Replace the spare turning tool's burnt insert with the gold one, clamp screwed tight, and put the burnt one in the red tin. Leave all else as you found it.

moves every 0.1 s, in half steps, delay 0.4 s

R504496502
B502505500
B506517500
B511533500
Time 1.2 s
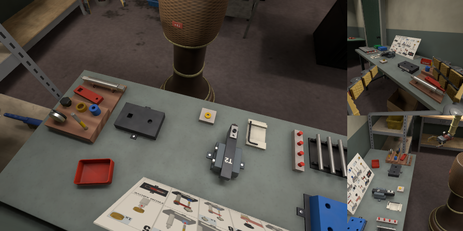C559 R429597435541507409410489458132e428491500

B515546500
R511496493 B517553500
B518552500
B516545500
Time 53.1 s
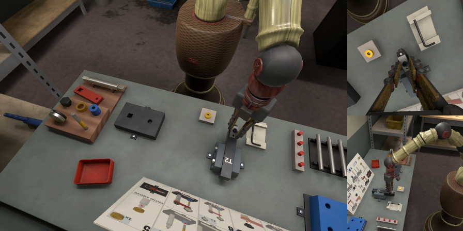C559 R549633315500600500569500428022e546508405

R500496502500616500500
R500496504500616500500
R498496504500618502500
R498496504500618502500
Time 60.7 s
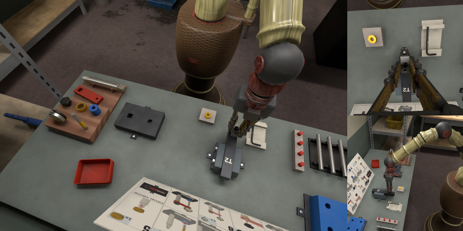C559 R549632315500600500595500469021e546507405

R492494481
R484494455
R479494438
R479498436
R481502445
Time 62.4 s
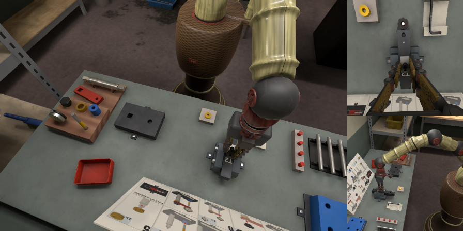C559 R543637298500600500595500470021e544520393

hold
hold
hold
hold
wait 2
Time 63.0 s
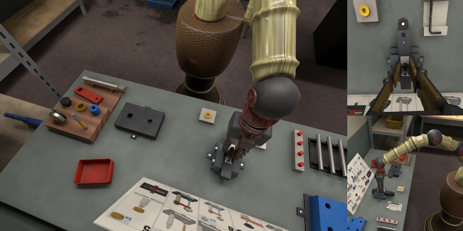C559 R543637298500600500595500470031e544520393

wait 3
R500492502
R500480504
R500466506498500500500
R503462518494500500500
R507466534486500503500
R510476547477502508500
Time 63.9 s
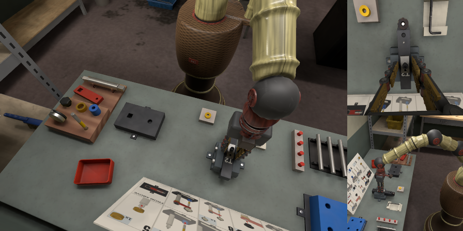C559 R543636298500600500595500470035e544520393

R512486553469502511500
R514494553463500511500
R512500549461500511500e519450563
R510502545463500513500e519462555
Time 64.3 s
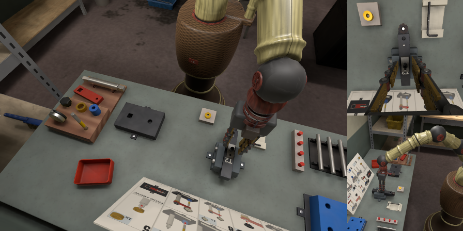C559 R545630302497600491595500469035e545510402

R512502543465500511500
R514502543469500511500
R514500543471500508500
R514500543473500508500
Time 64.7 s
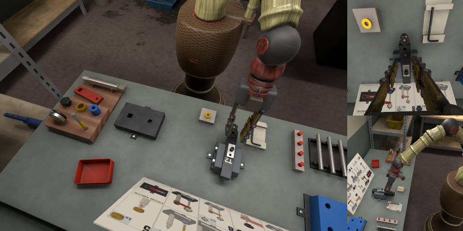C559 R547630312488593466595500469035e549498417

R512504547478500506500
R512506549484500505500
R507506536492500503500
R503502516496500500500
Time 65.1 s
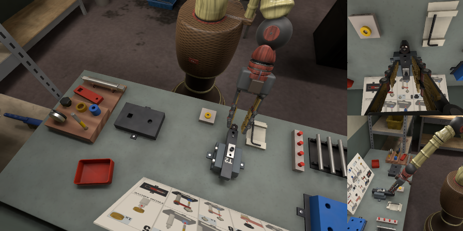C559 R551631320483583447595500469035e552498430

hold
hold
hold
R496510498
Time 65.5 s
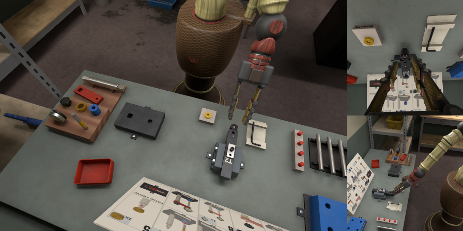C559 R553632326481578441595500469035e552503439

R493522491
R493530487
R495522488
R497514492
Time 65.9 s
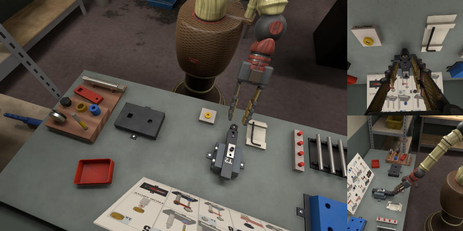C559 R552633326481579441595500469035e552503439

R498510496500500500500
R498502498
hold
hold
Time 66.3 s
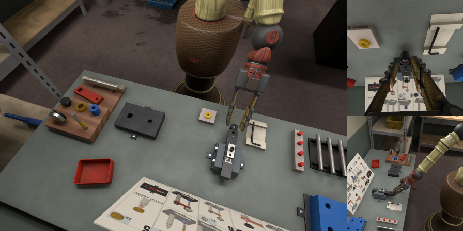C559 R551639323481579442595500469035e552508435

hold
R498496502500500500485
hold
hold
hold
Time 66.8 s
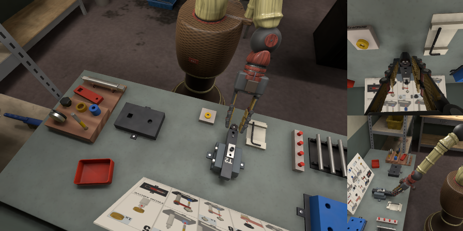C559 R551639322481579442595500469035e552508434

hold
hold
hold
hold
hold
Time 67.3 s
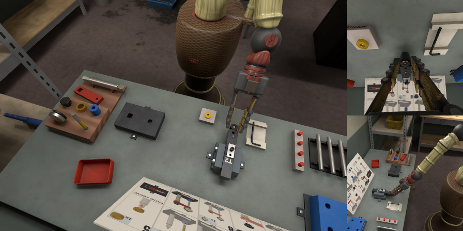C559 R551639322481579442595500469025e552508434

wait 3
R498494504
R498486504
R498474504
R496460502
R492450501
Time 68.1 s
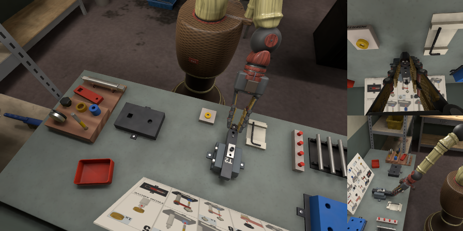C559 R551639322481579442595500469024e552508434

R480440496
R461436491
R435446485502500500500
R410462479504500498500
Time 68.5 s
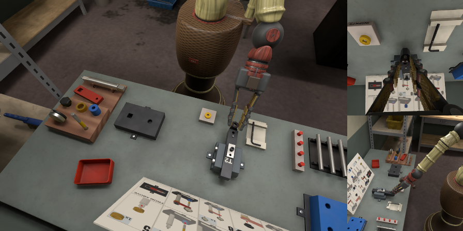C559 R551634322481579441595500469024e552505435

R391482473506500498500
R385492471506500500500
R385500473506500500500
R389496473506500500500
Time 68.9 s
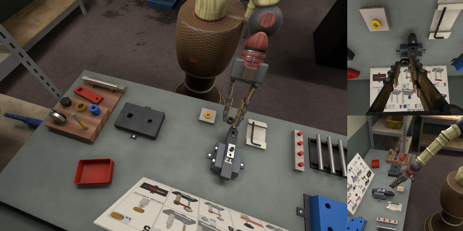C559 R539623320482580443595500470024e546496436

R394494475506500500500
R398494474506498500500
R395492473506498500500
R389492473506498500500
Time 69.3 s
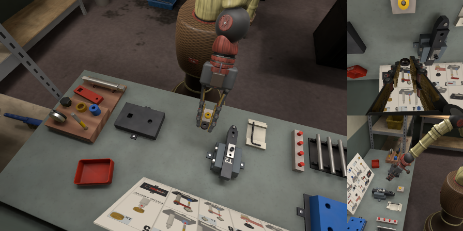C559 R516623314483583447595500470024e537492425

R383494472508498497500
R381496472508498497500
R381498470508498497500
R381498472508500499500
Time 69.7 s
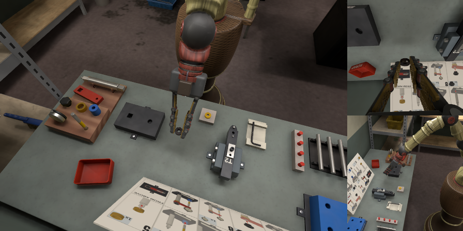C559 R495624309485586451596500471024e526493419

R381498472506500500500
R381498472506500500500
R383500472506498500500
R381500470504500500500
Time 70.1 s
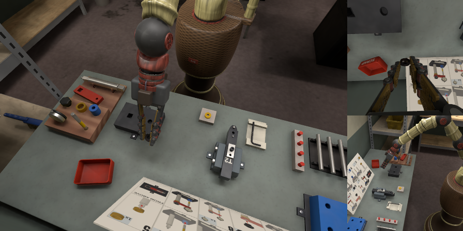C559 R471624303488589457596499472024e514501413

R389510469504500500500
R401524466
R425536466
R451542470
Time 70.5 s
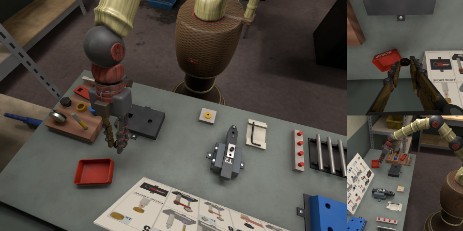C559 R448625297489592461596500473024e501513407

R476536478498500502500
R493518491
hold
hold
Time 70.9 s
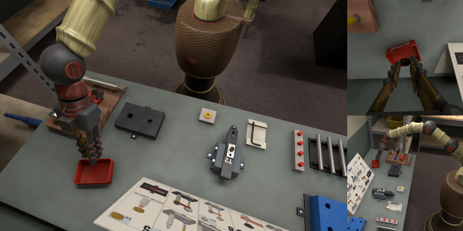C559 R431632290490592463596499473024e491529400

hold
hold
R500498500
R500504498500502500500
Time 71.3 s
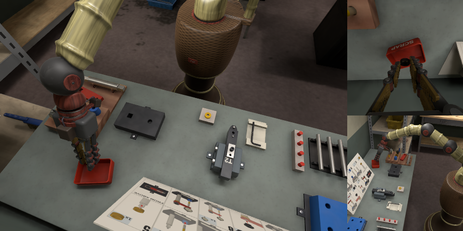C559 R430634289489592462596500473024e490531399

R498522494500504500500
R495540490500508500500
R493550487500514500500
R493548487500514500500
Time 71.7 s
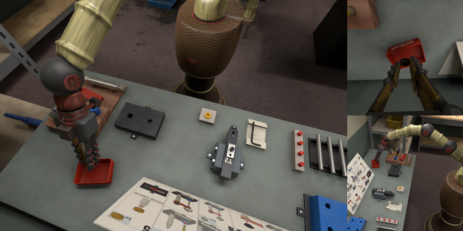C559 R430635289489592462596500473024e490532399

R495538490
R498526494498504500500
R500518498
R500512500
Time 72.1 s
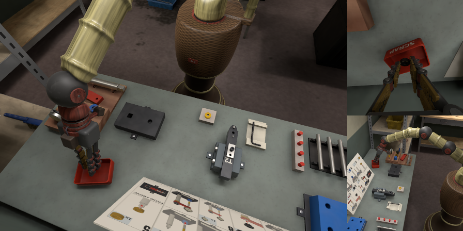C559 R428644286487592464594500465024e489540394

hold
R500500502
hold
hold
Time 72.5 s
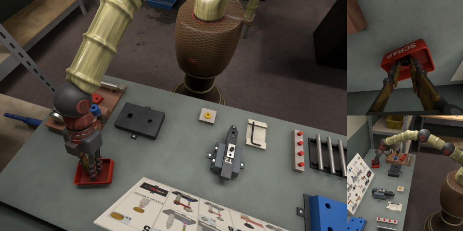C559 R428650284486592464593500463024e489544393

R500496504500500500510
R500496504500500500507
hold
hold
R502498502
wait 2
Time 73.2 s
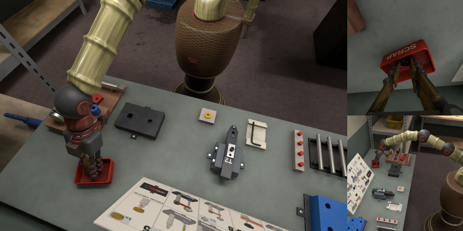C559 R428650284486592464593500463024e489545393

hold
R500496504
hold
R500486506
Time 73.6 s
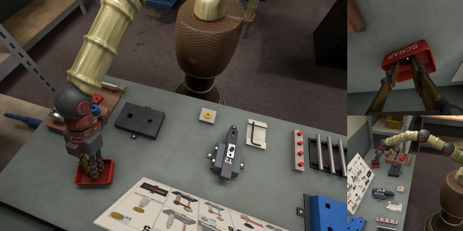C559 R428650284486592464593500463031e489545393

R503466510
R505444514
R509432517
R524428524502498500500
R547422534504496500500
R572424544506494500500
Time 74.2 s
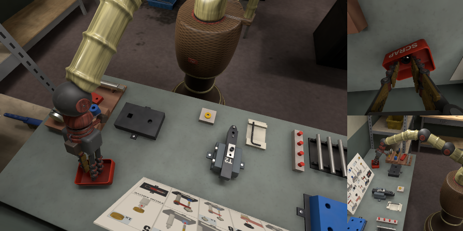C559 R428645285486592464593500463031e490540394

R597434556508492499500
R612454565512488499500
R620470568516484497500
R620484568518482497500
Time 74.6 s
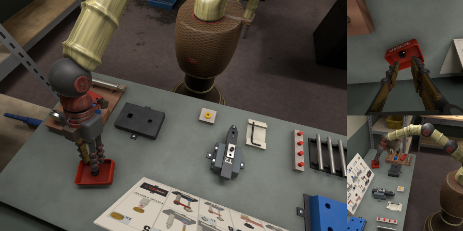C559 R435633290486592464594500465031e493530398

R622494568518482497500
R622496568520480496500
R622498570520480496500
R620498570520480496500
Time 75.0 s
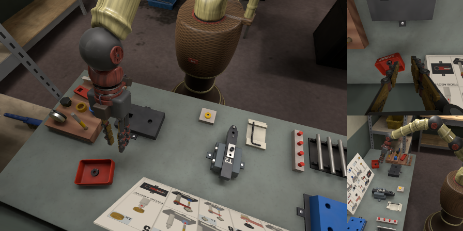C559 R460624303490595472597502475031e507509408

R620498570520480496500
R620498570520480494500
R622498570518480495500
R620500570516482497500
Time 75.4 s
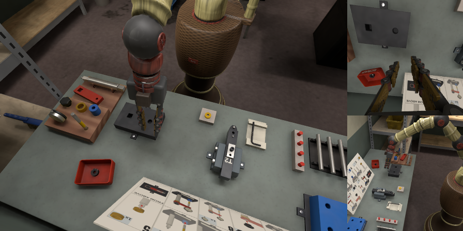C559 R481624314494598481599503486031e516502412

R620506568514486497500
R610520563514488497500
R591536553510492497500
R565552539506494498500
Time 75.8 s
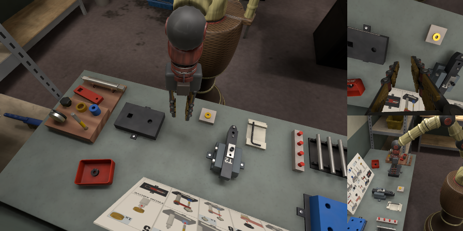C559 R508624329498600493600502502031e529494418

R538560525
R517550515502498498500
R507526507
hold
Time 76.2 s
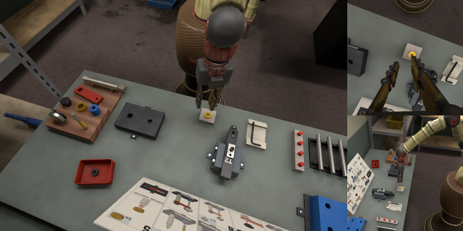C559 R527631339499600499600501508031e537493419

hold
hold
R498516502500500500505
R498536502
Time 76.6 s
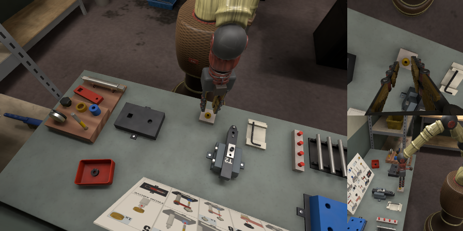C559 R530638340500600500600500509031e537495416

R500544504
R500532502
R500522502
R498516504
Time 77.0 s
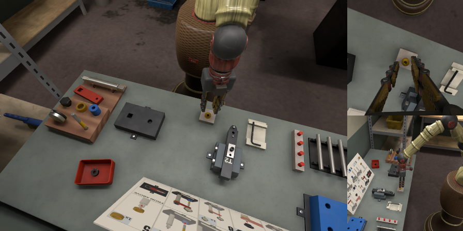C559 R530641340500600500600500509031e537497414

hold
hold
R500498502
hold
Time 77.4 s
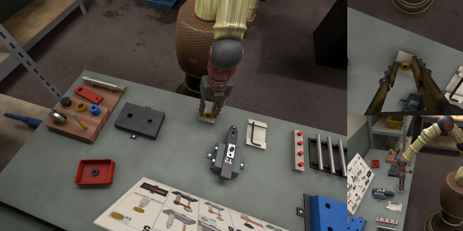C559 R530647340500600500600500509036e537500411

hold
R500498502500500500484
hold
hold
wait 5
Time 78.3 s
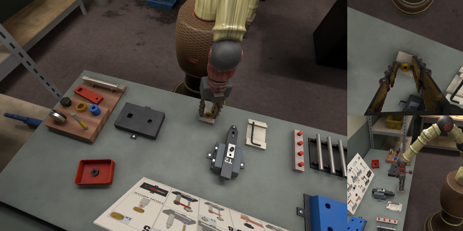C559 R530648340500600500600500509036e537500410

hold
hold
hold
R498496502
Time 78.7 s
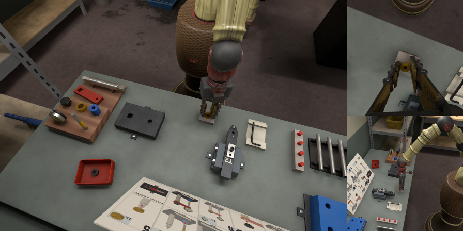C559 R530648340500600500600500509024e537500410

R498490502
R498480502
R500466502
R500454502
R506438498
R513426491
R528428478
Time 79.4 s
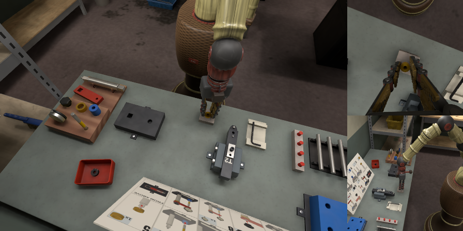C559 R530645340500600500600500509024e537499412

R545442464
R562464453
R572484444
R568496446
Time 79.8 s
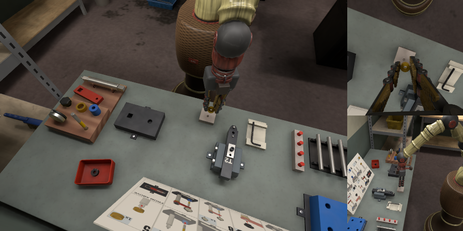C559 R533632338500600500600500509024e539494417

R556500455
R538498471
R517496489
hold
